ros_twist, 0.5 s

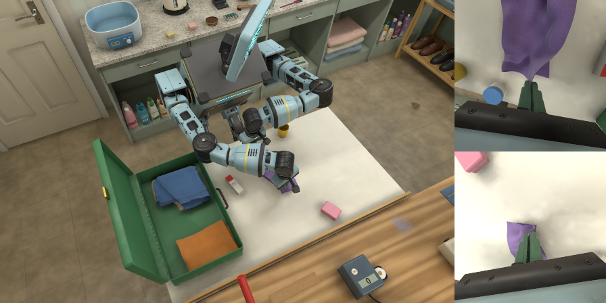R 610 36 74, -3 17 -98, 21 -96 -17, 2. L 376 4 73, -1 6 -100, 9 -99 -6, 2. Base. Camera 1115 -432 1240, -54 22 -81, 42 91 -3

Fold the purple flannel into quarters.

right_twist: {linear: {x: 0.011, y: 0.064, z: 0.106}, angular: {x: 0.32, y: 0.05, z: -0.18}}
right_gripper: {position: 0.000}
left_twist: {linear: {x: -0.005, y: 0.074, z: 0.106}, angular: {x: 0.12, y: 0.02, z: 0.07}}
left_gripper: {position: 0.000}
cmd_vel: {linear: {x: 0.000, y: 0.000}, angular: {z: 0.000}}
